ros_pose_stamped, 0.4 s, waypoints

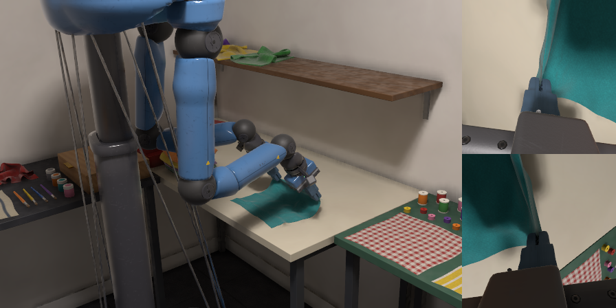R 462 -96 62, 54 10 -84, 83 13 54, 2. L 423 102 61, 53 10 -84, -83 -13 -54, 2. Base. Camera -301 -1428 766, 32 88 -34, 93 -36 -5
right_pose: {position: {x: 0.4624, y: -0.0964, z: 0.0616}, orientation: {x: 0.621, y: 0.731, z: 0.219, w: 0.181}}
right_gripper: {position: 0.0023}
left_pose: {position: {x: 0.4226, y: 0.1022, z: 0.0608}, orientation: {x: -0.731, y: 0.621, z: -0.179, w: 0.218}}
left_gripper: {position: 0.0023}
base: {forward: 0.0000, left: 0.0000, turn_left: 0.000}

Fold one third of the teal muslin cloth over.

right_pose: {position: {x: 0.4363, y: -0.1023, z: 0.0565}, orientation: {x: 0.606, y: 0.708, z: 0.276, w: 0.235}}
right_gripper: {position: 0.0051}
left_pose: {position: {x: 0.3980, y: 0.0995, z: 0.0552}, orientation: {x: -0.706, y: 0.610, z: -0.232, w: 0.275}}
left_gripper: {position: 0.0047}
base: {forward: -0.0001, left: 0.0001, turn_left: 0.000}
